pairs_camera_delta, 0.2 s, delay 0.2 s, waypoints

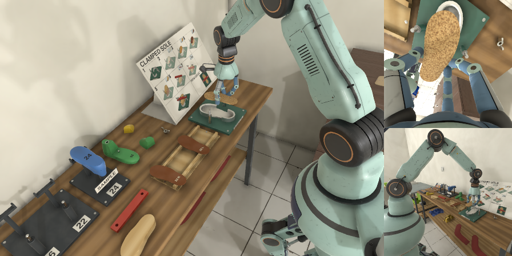R 138 -142 1141, 7 73 68, 59 -58 56, 38, tips 0 -60 148, 9 5 147, -10 5 147. Base. Camera 801, -7 -73 -68

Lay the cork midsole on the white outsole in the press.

position x=-8 y=+24 z=+34 rotation rx=+0.3 ry=+0.6 rz=+0.1 grip=-15 thumb thumb_x=+0 thumb_y=+4 thumb_z=+1 index index_x=+0 index_y=-2 index_z=+0 middle middle_x=+0 middle_y=-4 middle_z=-1 | base forward=-1 left=+0 turn_left=+0.0
